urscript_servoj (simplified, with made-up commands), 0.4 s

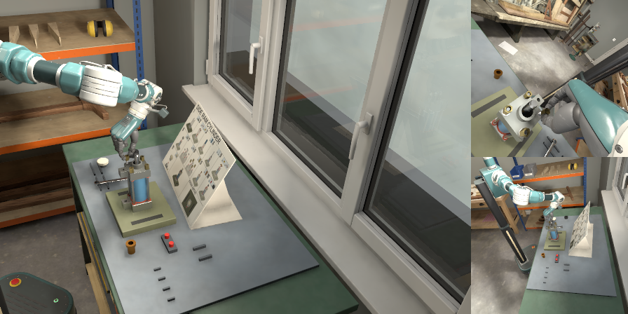R joints -47 90 19 100 104 -97 -153, 250 -446 1018, -4 3 -100, -94 33 4, 1, tips 16 35 124, 16 58 125, 6 45 63, -10 43 56, -22 42 51. Torso joints 868. Base. Camera -837 -1258 1920, 77 30 -56, 40 -92 6
servoj([-0.8116, 1.5747, 0.3234, 1.7517, 1.8225, -1.6931, -2.6653])
rq_move(251)
set_thumb([0.016, 0.035, 0.124])
set_index([0.016, 0.058, 0.125])
set_middle([0.006, 0.045, 0.063])
set_ring([-0.010, 0.043, 0.056])
set_little([-0.022, 0.042, 0.051])
set_torso([0.868])
set_base([0.000, 0.000, 0.0000])

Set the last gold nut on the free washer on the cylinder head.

servoj([-0.8333, 1.6016, 0.3031, 1.7426, 1.8393, -1.6493, -2.6778])
rq_move(255)
set_thumb([0.017, 0.046, 0.121])
set_index([0.018, 0.048, 0.122])
set_ring([-0.011, 0.042, 0.056])
set_base([0.000, 0.000, 0.0001])
